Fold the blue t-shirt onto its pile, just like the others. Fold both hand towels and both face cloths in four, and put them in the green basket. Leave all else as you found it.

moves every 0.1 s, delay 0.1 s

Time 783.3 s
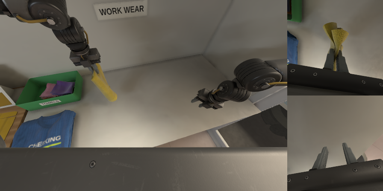C556 R573625318489595529585524453040e636533290 L428591349498599513598499522009e381507304 E500556

L475493505500499502500
L474495505
L474496506500500502500
L478498505
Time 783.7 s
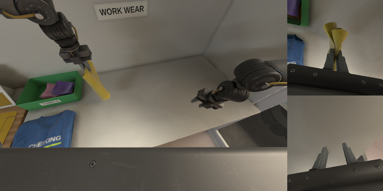C556 R573625318489595529585524453040e636533290 L417589351497599513598500522009e376508300 E500556

L484498503
L492499501
hold
L500500500
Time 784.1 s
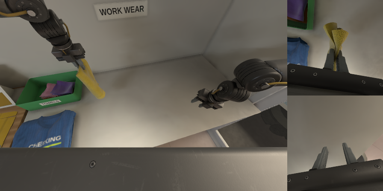C556 R574625318489595529585524453040e636533290 L412589352496599514598501522009e374508299 E500556

hold
hold
hold
hold
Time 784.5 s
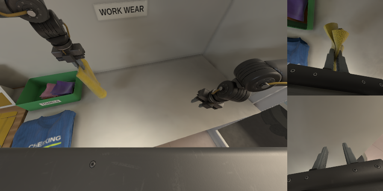C556 R573625318489595529585524453040e636533290 L412589352496599514598501522009e374508299 E500556

hold
hold
hold
hold
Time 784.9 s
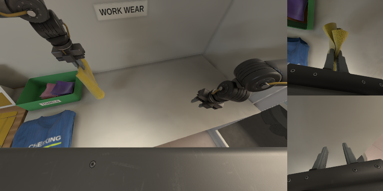C556 R573625318489595529585524453040e636533290 L412589352496599514598501522009e374508299 E500556

hold
hold
hold
hold
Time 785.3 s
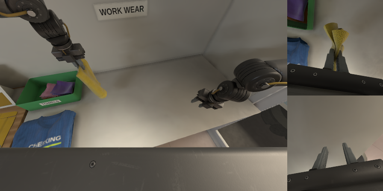C556 R573625318489595529585524453040e636533290 L412589352496599514598501522009e374508299 E500556

hold
hold
hold
hold
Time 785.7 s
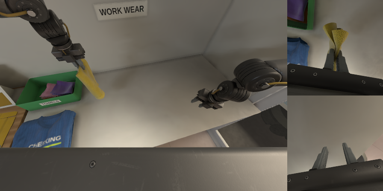C556 R573625318489595529585524453040e636533290 L412589352496599514598501522009e374508299 E500556

hold
hold
hold
hold
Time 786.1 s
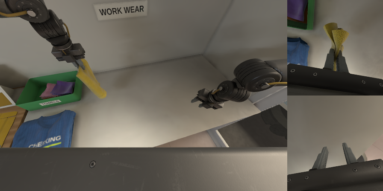C556 R573625318489595529585524453040e636533290 L412589352496599514598501522009e374508299 E500556

hold
hold
hold
hold
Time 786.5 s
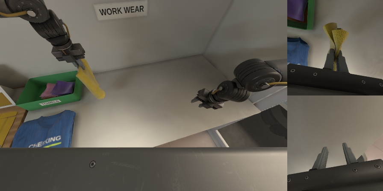C556 R573625318489595529585524453040e636533290 L412589352496599514598501522009e374508299 E500556

hold
hold
hold
hold
